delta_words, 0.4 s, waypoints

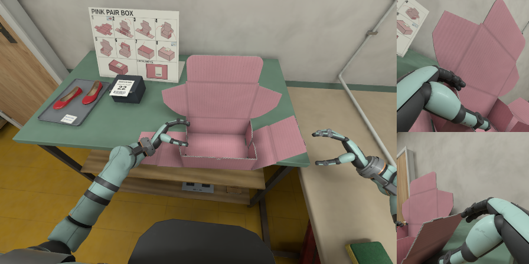R 355 447 259, -92 35 19, -2 -50 86, 72, tips 13 -3 104, 18 81 106, 4 81 105. L -47 466 329, 99 11 -6, -8 16 -98, 64, tips 18 -1 106, 18 -77 106, 6 -78 105. Base. Head 6 50. Camera 1407, -1 81 59, 100 1 0

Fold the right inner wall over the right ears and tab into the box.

R left 39 down 46 away 1 tipnear 6 cw 3 tipleft 2 close 1t500501500i500499500m500500500 L down 3 tipaway 0 open 3t495504499i500500500m498500500 B500500500
